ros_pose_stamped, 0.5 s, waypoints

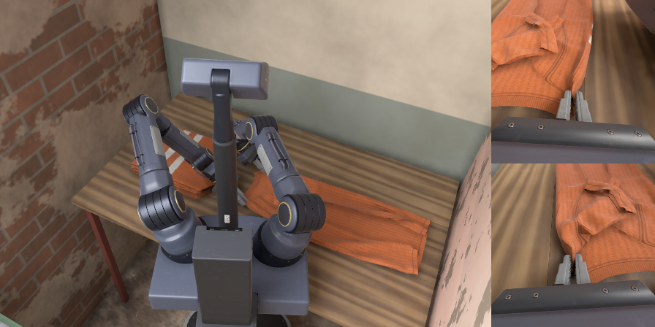R 521 -100 17, -31 -68 -67, -91 41 0, 8. L 348 -17 18, -30 -68 -67, -91 41 0, 8. Base. Camera -759 -82 1340, 70 4 -71, 5 -100 0
right_pose: {position: {x: 0.5205, y: -0.1000, z: 0.0174}, orientation: {x: 0.496, y: -0.766, z: 0.222, w: 0.343}}
right_gripper: {position: 0.0079}
left_pose: {position: {x: 0.3480, y: -0.0173, z: 0.0176}, orientation: {x: 0.497, y: -0.766, z: 0.223, w: 0.340}}
left_gripper: {position: 0.0078}
base: {forward: 0.0000, left: 0.0000, turn_left: 0.000}

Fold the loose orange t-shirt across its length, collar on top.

right_pose: {position: {x: 0.5167, y: -0.0985, z: 0.0153}, orientation: {x: 0.495, y: -0.767, z: 0.223, w: 0.340}}
right_gripper: {position: 0.0028}
left_pose: {position: {x: 0.3508, y: -0.0185, z: 0.0155}, orientation: {x: 0.497, y: -0.766, z: 0.223, w: 0.342}}
left_gripper: {position: 0.0080}
base: {forward: -0.0002, left: 0.0000, turn_left: 0.000}
